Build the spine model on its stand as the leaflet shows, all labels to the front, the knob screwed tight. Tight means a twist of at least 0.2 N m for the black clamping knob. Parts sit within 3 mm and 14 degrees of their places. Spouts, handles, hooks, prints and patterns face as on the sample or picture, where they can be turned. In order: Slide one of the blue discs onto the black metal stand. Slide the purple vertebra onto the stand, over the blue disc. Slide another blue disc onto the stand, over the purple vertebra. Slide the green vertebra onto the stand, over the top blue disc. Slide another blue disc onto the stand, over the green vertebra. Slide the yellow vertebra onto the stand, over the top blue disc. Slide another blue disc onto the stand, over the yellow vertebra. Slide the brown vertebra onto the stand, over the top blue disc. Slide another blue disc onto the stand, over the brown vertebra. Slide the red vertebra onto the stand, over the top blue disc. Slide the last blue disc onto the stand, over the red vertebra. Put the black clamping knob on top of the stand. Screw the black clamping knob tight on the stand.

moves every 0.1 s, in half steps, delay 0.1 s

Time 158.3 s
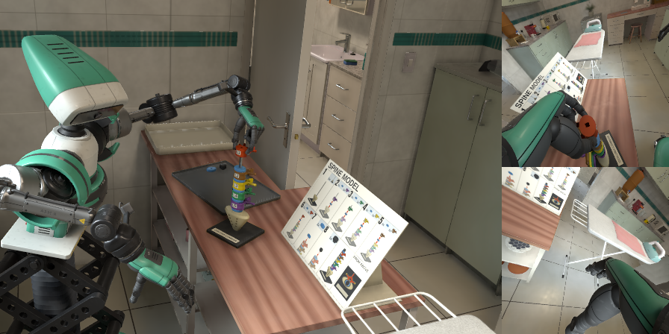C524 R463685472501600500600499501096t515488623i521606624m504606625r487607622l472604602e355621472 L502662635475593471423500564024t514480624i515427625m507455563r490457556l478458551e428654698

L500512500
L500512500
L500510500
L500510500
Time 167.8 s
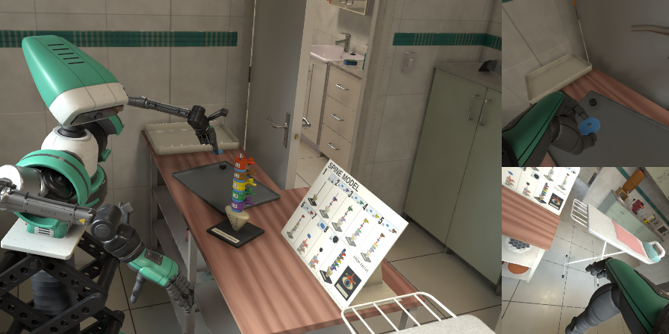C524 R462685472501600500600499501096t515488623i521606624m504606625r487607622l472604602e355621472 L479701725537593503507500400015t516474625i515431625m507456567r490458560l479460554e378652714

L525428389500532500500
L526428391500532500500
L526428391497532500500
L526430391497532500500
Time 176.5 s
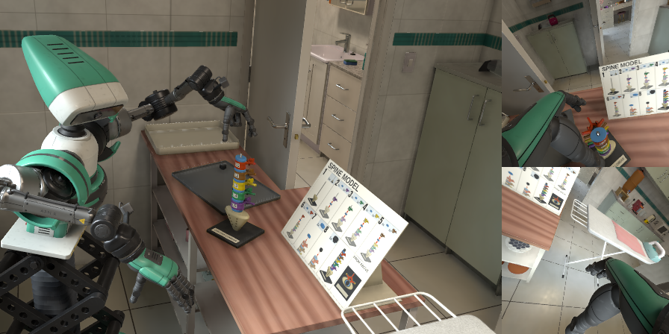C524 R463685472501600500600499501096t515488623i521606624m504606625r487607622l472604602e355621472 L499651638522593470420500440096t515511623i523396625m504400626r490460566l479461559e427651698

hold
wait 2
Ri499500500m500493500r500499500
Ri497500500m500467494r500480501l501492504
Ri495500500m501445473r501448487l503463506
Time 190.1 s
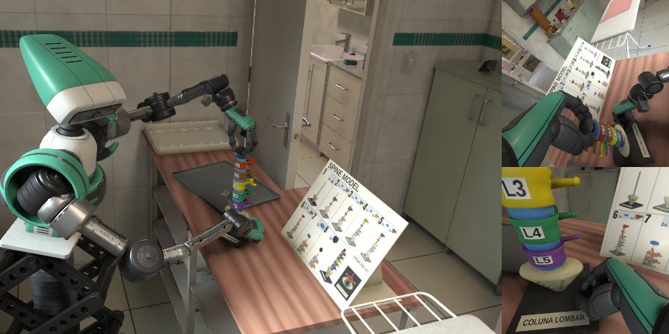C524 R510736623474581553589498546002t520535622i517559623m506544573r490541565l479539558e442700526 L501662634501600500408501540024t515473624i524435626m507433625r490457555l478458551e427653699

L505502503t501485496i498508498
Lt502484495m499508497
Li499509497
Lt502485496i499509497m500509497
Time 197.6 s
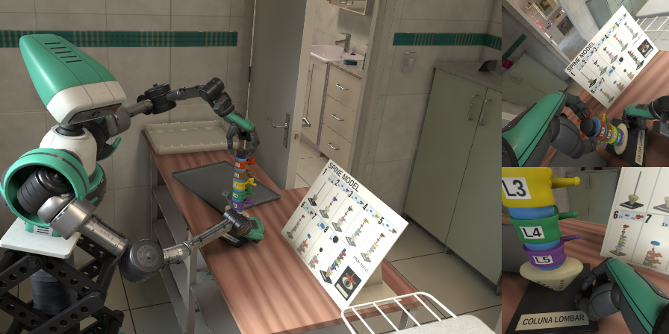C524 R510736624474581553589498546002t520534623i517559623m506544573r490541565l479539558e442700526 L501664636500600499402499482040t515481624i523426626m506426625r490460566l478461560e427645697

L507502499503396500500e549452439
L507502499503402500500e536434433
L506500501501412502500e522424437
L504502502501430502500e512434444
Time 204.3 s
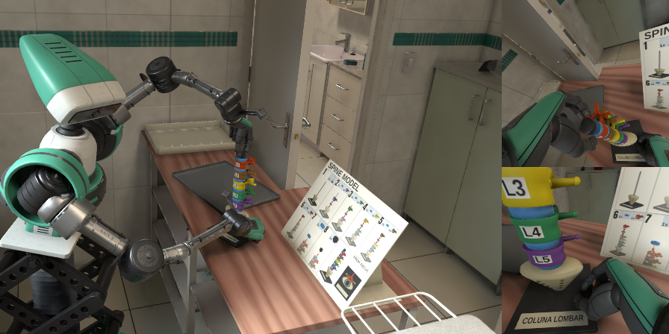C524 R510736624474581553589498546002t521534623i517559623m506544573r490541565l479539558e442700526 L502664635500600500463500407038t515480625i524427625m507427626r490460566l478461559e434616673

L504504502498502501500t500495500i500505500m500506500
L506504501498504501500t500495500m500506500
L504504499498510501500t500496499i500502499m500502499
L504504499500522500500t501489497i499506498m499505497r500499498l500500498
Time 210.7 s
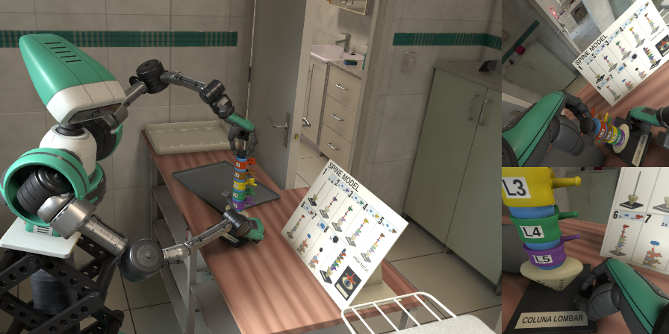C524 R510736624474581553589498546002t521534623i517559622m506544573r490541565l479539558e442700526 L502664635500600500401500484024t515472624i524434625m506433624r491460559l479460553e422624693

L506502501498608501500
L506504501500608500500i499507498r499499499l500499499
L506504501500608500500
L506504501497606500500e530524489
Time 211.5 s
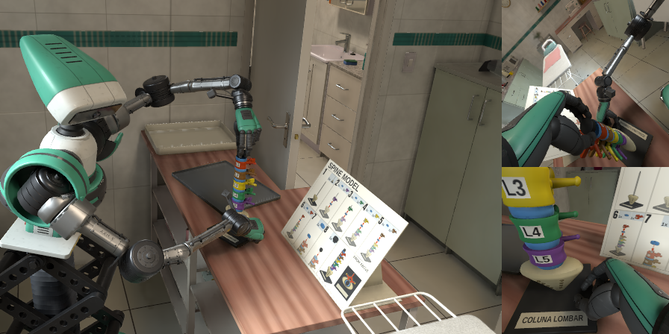C524 R510736624474581553589498546002t521534623i517559622m506544573r490541565l479539558e442700526 L502664636500600500478500597023t516473624i524435625m505434625r490458556l478458551e426638696

L503502498500594500500t500486496i499505499m500506498
L503502498501574502500t500495499i500502500m500502499
L505502496501550502500t500501500i500499500m500499500
L503502498501512502500m500498500
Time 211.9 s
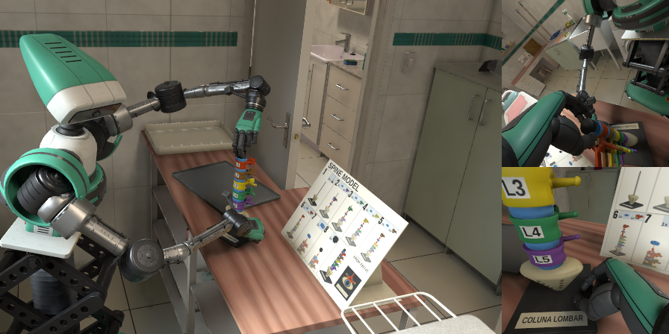C524 R510736624474581553589498546002t521534623i517558622m506544573r490541565l479539558e442699526 L502664636500600499535501594025t517474624i524434625m505434625r490458556l478458551e438638684

Re497508502 L503502500501476502500t499501500i500498500m500498500e484494518
L502504503504444502500t499500500i500497500m500497500
L504504502503422500500t499503500i500495500m500495500r500501501l500501501
L504504502501404502500i500495500m500495500r500503503l500502504e431496567
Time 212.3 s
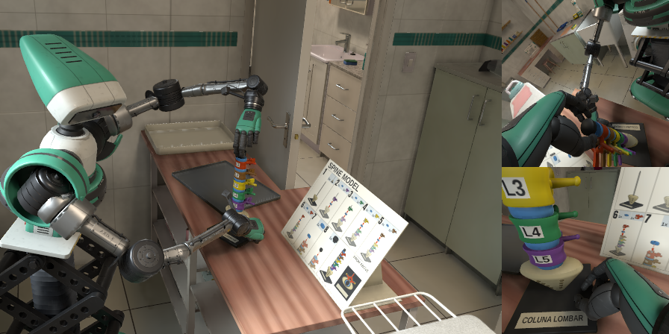C524 R510736624474581553589498546002t521534623i517558622m506544573r490541565l479539558e442700526 L502664635500600500507500600032t516477624i524431625m505430625r490458556l478459551e434638689

L504502502500396500500t499503499m501497500r500502506l500501503
L504502502500394500500t499501500l501501505
L504502502500392500500r500500503e443482535
L504502502500392500500r500500502l501501504
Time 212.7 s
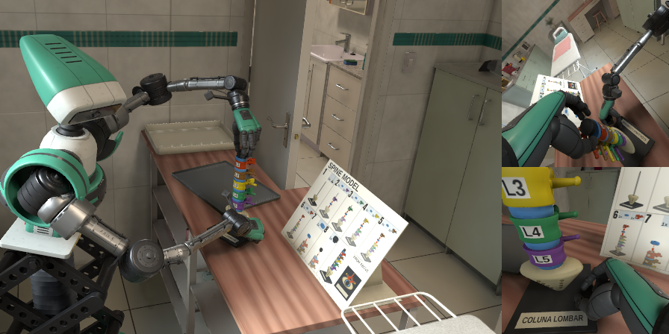C524 R510736624474581553589498546002t521534623i517558622m506544573r490541565l479539558e442700526 L502664635500600500445500584038t515480624i524427625m506427625r490460562l478460556e424637698

L506502501500394500500r500500502l500500502
L506502501500394500500r500500502l500500502
L506502501501392502500r500500502e506452475
L507502499503392500500r500500502
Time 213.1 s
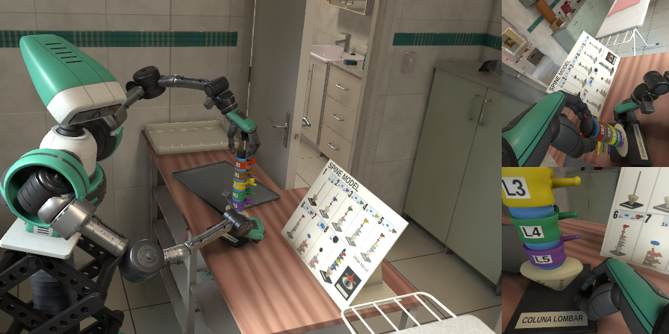C524 R510736624474581553589498546002t521534623i517558622m506544573r490541565l479539558e442700526 L501665635499600499401500514038t515480624i524427625m506427625r490460565l479461560e418629699

L507502499503392500500
L506504501501392502500e544448433
L507502502501392502500
L507500502504398502500
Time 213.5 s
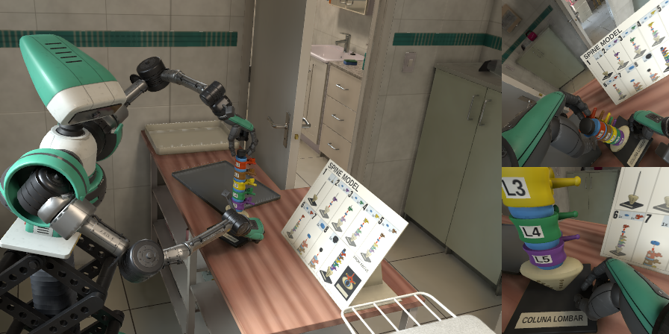C524 R510736624474581553589498546002t521534623i517558622m506544573r490541565l479539558e442700526 L502664635500600498413499451038t515480624i524427625m506427625r490460566l479461560e423621690

L506502501502406503500e546472420
L506504501501426502500
L504502502501446502500
L504504502501472502500
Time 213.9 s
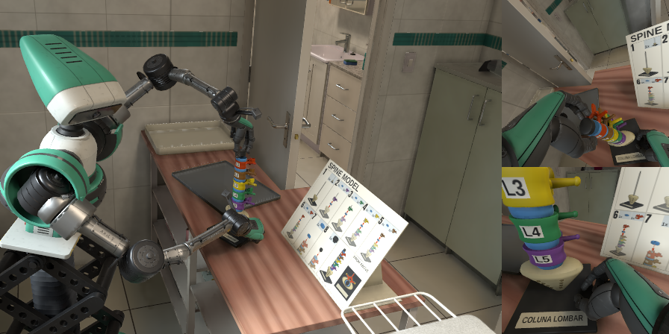C524 R510736624474581553589498546002t521534623i517558622m506544573r490541565l479539558e442700526 L502664635501600499455500410038t515480624i524427625m506427625r490460566l479461560e431615676

L504502502501490502500
hold
hold
Lt500497500i500502500m500503500
L504504502500502503500t500491500i500507500m500508500
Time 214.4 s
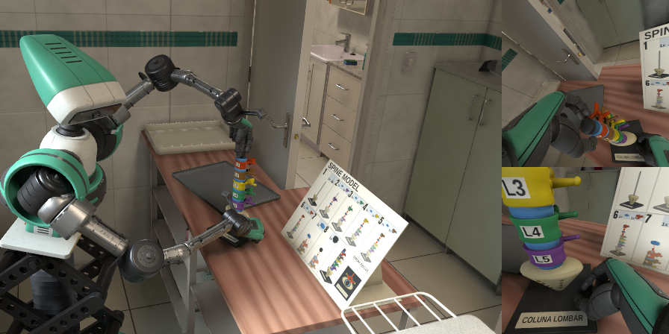C524 R510736624474581553589498546002t521534623i517558622m506544573r490541565l479539558e442700526 L502664635500600500463500407038t515480624i524427625m506427625r490460566l479461560e433615673

L504504502500504503500t500498500i499500500m500501500
L504504502500506500500t500493499i499502500m500502499r500499499l500500499
L506504501500516500500t501488497i499504499m500505498r500500497l501500497
L506504501500532500500t501486496i500508499m500508498r500500497
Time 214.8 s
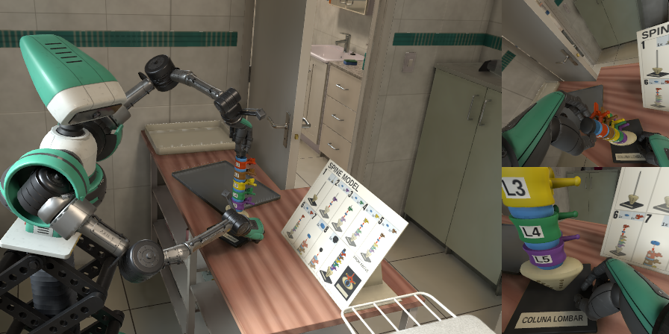C524 R510736624474581553589498546002t521534623i517558622m506544573r490541565l479539558e442700526 L502664635500600500460500408028t515473624i523431625m506431625r490460565l479461559e433615673

L507502502498558501500r500500497l501500497e472506545
L504502502498580501500t501487497m500508498r500500497
L504502502498594501500r500500497l500500498
L504504502497602500500r500500497l500500498e451538577
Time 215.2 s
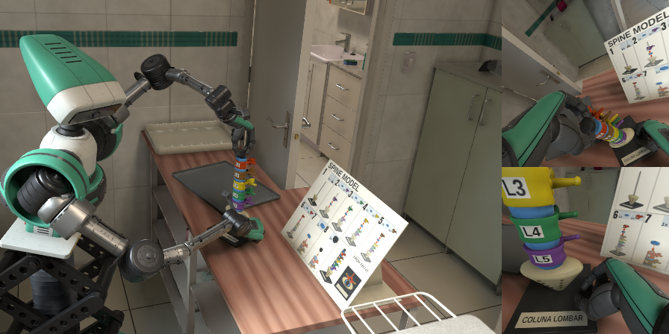C524 R510736624474581553589498546002t521534623i517558622m506544573r490541565l479539558e442700526 L502664635499600500424500435025t516472624i524433625m507432625r490460561l479461556e428617682

L506504501497606500500t500486496r500500497l500499498
L506504501498608501500i499506498r500499497l500499498
L506504501498608501500l500499498
L506504501497608500500t501485496l500499498e480544533
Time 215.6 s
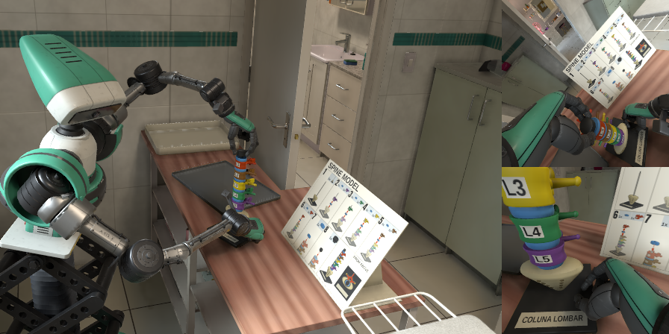C524 R510736624474581553589498546002t521534623i517558622m506544573r490541565l479539558e442700526 L501665635499600500400499503024t515472624i524434625m507433625r490460558l479460553e419626696

L504504502497608500500t502483495m499508497r499499499
L506502501500608500500t502481494i499506498m499509497l500499499
L506504501500608500500r500499499
L506502501498608501500r500498499e546516474
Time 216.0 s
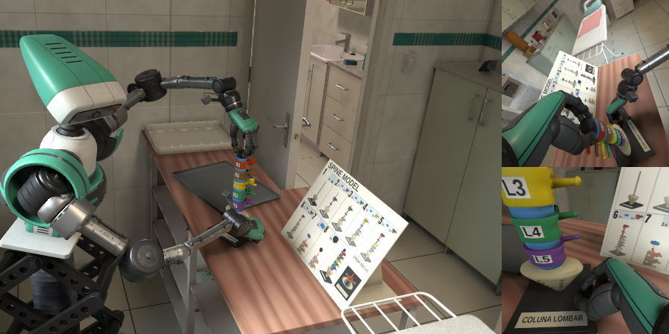C524 R510736624474581553589498546002t521534623i517558622m506544573r490541565l479539558e442700526 L501664636499600501430499571024t516472624i523434624m506433625r490459557l478459551e419634700

L506502501498608501500
L506502498498608501500
L506502498498604501500e570506434
L503502498498594501500t499486496i499505499m500506498
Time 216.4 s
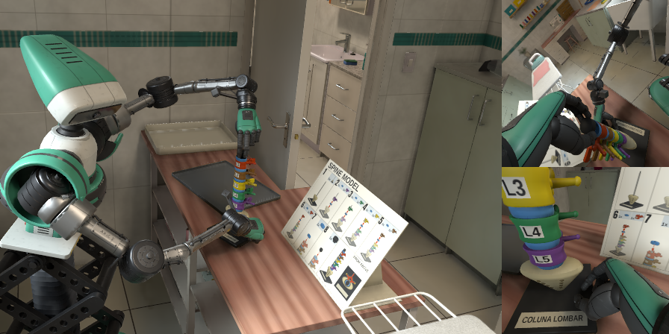C524 R510736624474581553589498546002t521534623i517558622m506544573r490541565l479539558e442700525 L502665636500600500497500600024t517472624i523434624m506434625r490457556l478458551e430637693

L503502498500574500500t499495499i500502500m500502500
L503502498501550502500t499500500i500499500m500499500
L503502498503514500500t500501500i500498500m500498500
L504502499504478502500t500501500i500498500m500497500e486494518
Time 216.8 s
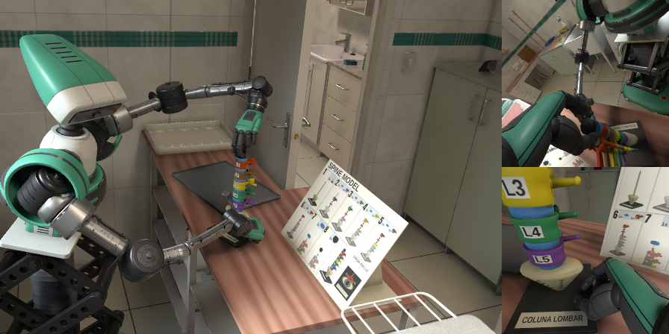C524 R510736624474581553589498546002t521534623i517558622m506544573r490541565l479539558e442700526 L502664636500600498541501591027t517475625i523433625m506433625r490457556l478458551e440638682

L504504502504442502500t499500500i500497500m500497500
L502504503501420502500t499502499i500496500m500496500e441494564
L502504503500404500500i500499500
L504502502500396500500
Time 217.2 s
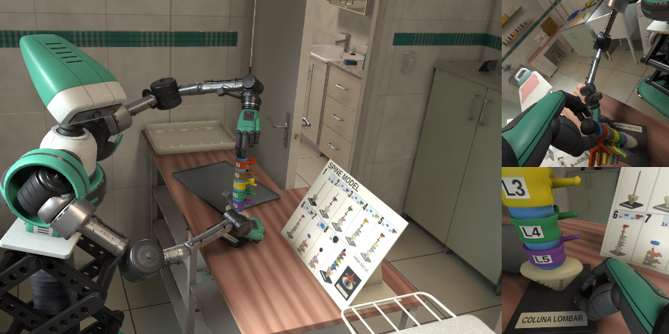C524 R510736624474581553589498546002t521534623i517558622m506544573r490541565l479539558e442700526 L502665635500600500499500600034t517477624i523429625m506429625r490457556l478458551e434637689

L504502502501392502500t500502500i501500500r500502502l500501502e436490548
L504502502500392500500t499502500i500498500m500499500r500503504l500501503
L504502499500394500500r500502506l501503504e453474522
L504502499500394500500m501499500l501501505
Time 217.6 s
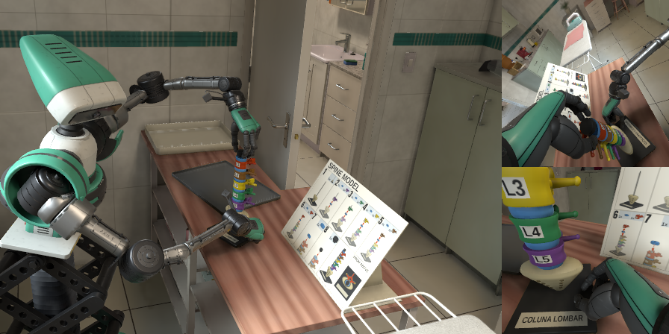C524 R510736624474581553589498546002t521534623i517558622m506544573r490541565l479539558e442700526 L502665636500600500431500572037t516479624i524428625m506427625r490460559l478459553e421635699

L506502501500392500500
L506502501503392500500r500500502l500500503e506454475
L507502499503392500500t499500501i500499501r500500502
L507502499503392500500r500500502
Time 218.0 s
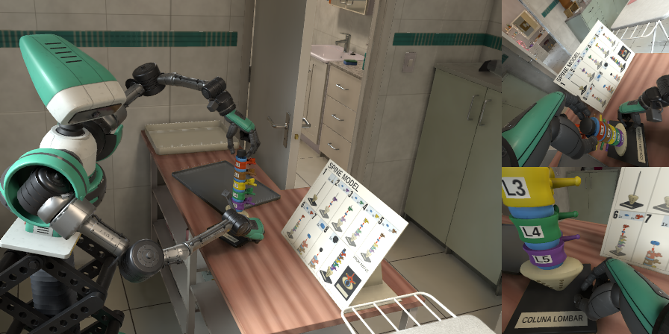C524 R510736624474581553589498546002t521534623i517558622m506544573r490541565l479539558e442700526 L501665635500600500400500506038t516480624i523427625m507427625r490460563l478461558e417628699

L507502502501390502500r500500502l500500501e542444431
L507502502501392502500r500500502
L506500501503398500500
L506504501502406503500e546474420
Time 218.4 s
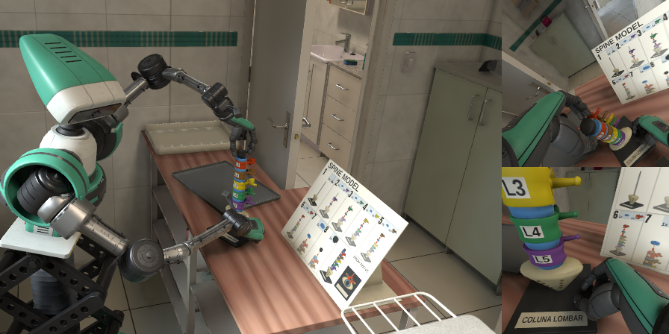C524 R510736624474581553589498546002t521534623i517558622m506544573r490541565l479539558e442699526 L502664635501600499423500436038t515480625i523427626m507427625r490460566l478461559e425618686

L504504502502424503500l501500500
L504504502501446502500
L504502502501472502500
L504502502
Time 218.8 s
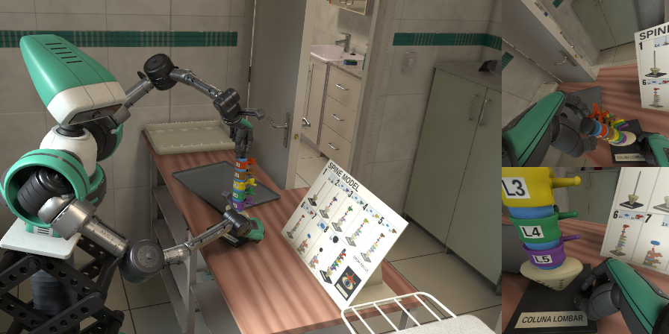C524 R510736624474581553589498546002t521534623i517558622m506544573r490541565l479539558e442700526 L502665635500600500462500408038t515480625i523427626m507427625r490460566l479461559e432614674

hold
hold
Lt500496500i500504500m500502501
L506504501500502500500t500494500i500506500m500508501
L506504501500504500500t500494500i500506500m500510500
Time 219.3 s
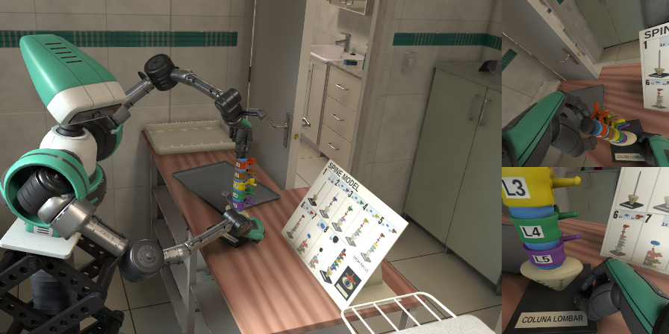C524 R510736624474581553589498546002t521534623i517558622m506544573r490541565l479539558e442700526 L502664635500600500463500407035t515478625i523429626m507428626r490460566l479461559e433614672

L504504502498506501500t500495500i500506500m500507500
L504502502498516501500t500495500i500506500m500500499
L504502499500532500500t500492498i500504499m499505498r500500499
L504504499500558500500t501485495i499507497m499509496r500500497l500500498e471504544
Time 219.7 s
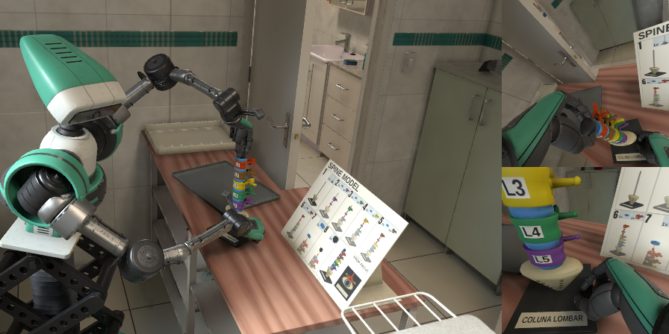C524 R510736624474581553589498546002t521534623i517558622m506544573r490541565l479539558e442700526 L502665635500600500455500411026t515474625i524433626m507432626r490460566l479461559e432615674

L504504502498580501500
L504502502498596501500t500487496r500500497l501500497
L504502502498604501500r500500497e452540578
L504502502498608501500r500500497l501499498
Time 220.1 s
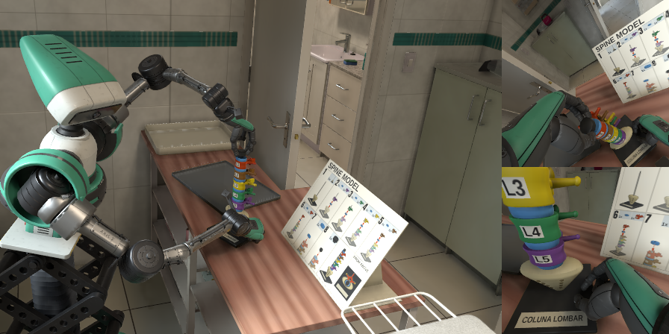C524 R510736624474581553589498546002t521534623i517558622m506544573r490541565l479539558e442700526 L502665635499600500414499450024t516472624i524434625m506434625r490460563l479461557e425618685

L504502502497608500500r500500497l500500498
L504502502497608500500t499486496r500500497l500500498e470552549
L504502502497610500500l500500498
L506502501500610500500t500484495i499508498m500509497r500499498l500499498
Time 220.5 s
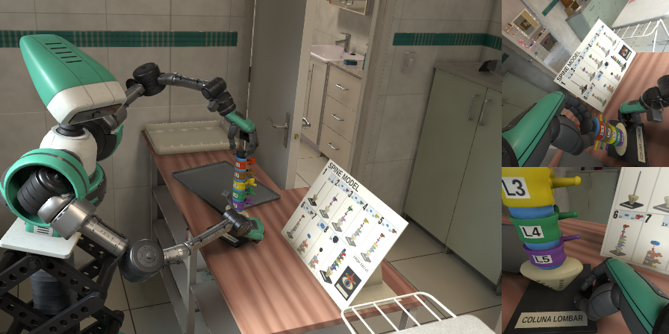C524 R510736624474581553589498546003t521534623i517558622m506544573r490541565l479539558e442700526 L501665635499600500403499523024t516472624i524434625m506434625r490460559l479460554e418628698

L506502501499608498500t500482495i499509498m500510497r500499498l500499498
L506502501497608500500t500481494e531522488
L506502501498610501500r499499499l500499499
L506502501500610500500
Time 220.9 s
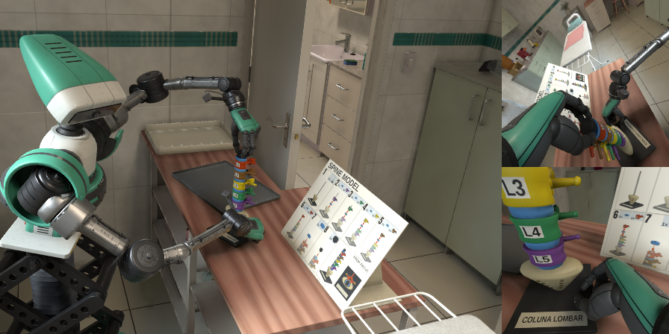C524 R510736624474581553589498546002t521534623i517558622m506544573r490541565l479539558e442700526 L501665636500600500446500584023t515473624i524435625m505434625r490459557l479459552e420635699

L504502499500610500500
L504502499498604501500r500498499e571502431
L504502499498594501500t500485496i499506498m501507497r500499499
L504502499501574502500t500495499i500502499m500502499r500501500
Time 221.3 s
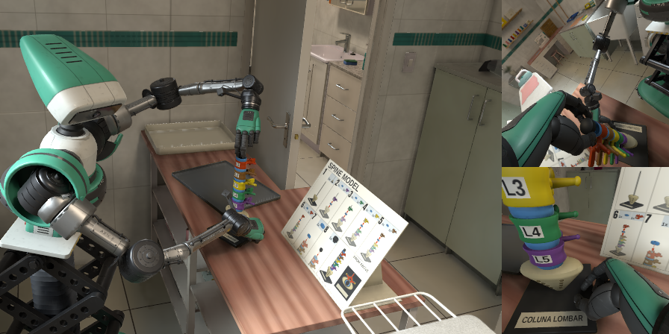C524 R510736624474581553589498546002t521534623i517558622m506544573r490541565l479539558e442700526 L502665636500600499517501599023t516473624i524435625m506435625r490458556l478459551e433637689

L503502498501552502500t500501500i500499500m500499500
L503502498501514502500i500499500m499498500
L504502499503476500500t499501499i500498500m500497500e486496521
L504502502504442502500t499500499i500497500m500497500
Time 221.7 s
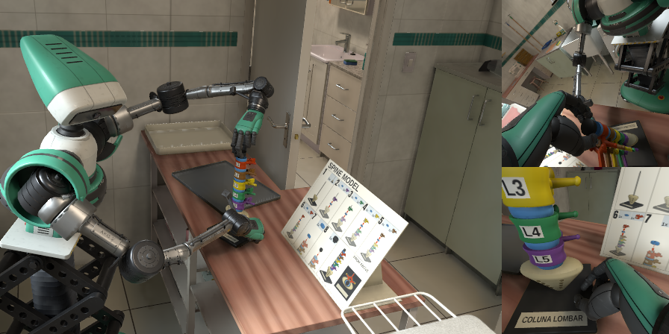C524 R510736624474581553589498546002t521534623i517558622m506544573r490541565l479539558e442700526 L502665635500600499541501591028t517476625i524434625m505433625r490459556l478459551e441638680

L502502503501420502500t499504500i500494500m500494500r500500502l500501501e444494565
L502504503501402502500t499504500m500495500r500500504l500500503
L502502503500394500500i500496500r500501503l500501503
L504504502500392500500t499500500m501499500r500501506l501503504e431488552
